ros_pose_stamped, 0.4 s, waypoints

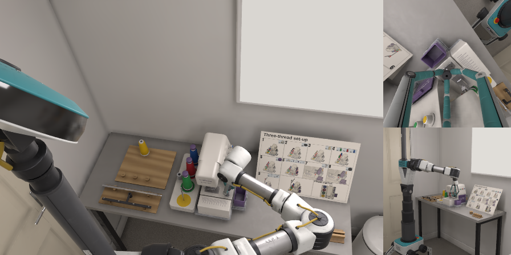R 511 -283 894, 13 14 -98, -12 99 12, 20, tips 0 -17 199, 14 8 199, -14 7 199. Base. Camera -278 -298 2281, 63 11 -77, 7 -99 -9
pose: {position: {x: 0.5107, y: -0.2826, z: 0.8940}, orientation: {x: -0.055, y: 0.994, z: 0.065, w: 0.071}}
gripper: {position: 0.0199}
thumb: {thumb_x: 0.0000, thumb_y: -0.0171, thumb_z: 0.1987}
index: {index_x: 0.0143, index_y: 0.0079, index_z: 0.1992}
middle: {middle_x: -0.0139, middle_y: 0.0073, middle_z: 0.1990}
base: {forward: 0.0000, left: 0.0000, turn_left: 0.000}

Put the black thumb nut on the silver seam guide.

pose: {position: {x: 0.5112, y: -0.2805, z: 0.8844}, orientation: {x: -0.055, y: 0.994, z: 0.062, w: 0.066}}
gripper: {position: 0.0055}
thumb: {thumb_x: 0.0000, thumb_y: -0.0055, thumb_z: 0.1954}
index: {index_x: 0.0002, index_y: -0.0016, index_z: 0.1940}
middle: {middle_x: 0.0001, middle_y: -0.0014, middle_z: 0.1936}
base: {forward: -0.0001, left: 0.0001, turn_left: 0.000}
